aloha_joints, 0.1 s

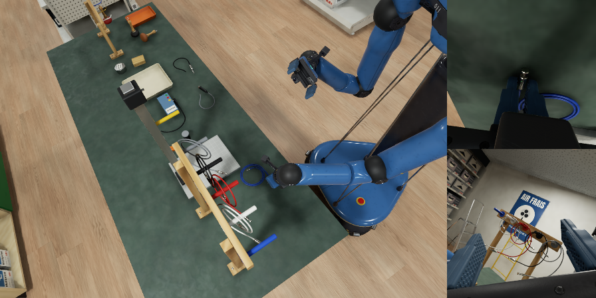R joints 19 -8 141 96 -59 81, 439 -137 375, 58 70 42, 35 -67 65, 94. L joints -14 27 82 20 -98 122, 595 9 17, 9 -38 -92, 97 23 0, 12. Torso joints 574. Camera 813 390 1091, -6 -48 -87, -93 34 -12
[-0.243, 0.475, 1.433, 0.355, -1.711, 2.136, 0.13, 0.326, -0.143, 2.461, 1.672, -1.026, 1.416, 1.00, 0.574]

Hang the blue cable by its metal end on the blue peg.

[-0.243, 0.475, 1.433, 0.355, -1.711, 2.136, 0.00, 0.326, -0.142, 2.461, 1.672, -1.026, 1.416, 1.00, 0.574]
